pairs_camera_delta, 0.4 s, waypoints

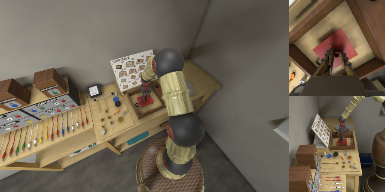R 15 25 1008, 0 60 80, 99 9 -6, 22. Base. Camera 899, 0 -59 -80

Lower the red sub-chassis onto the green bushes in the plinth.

position x=+1 y=+2 z=+3 grip=-8
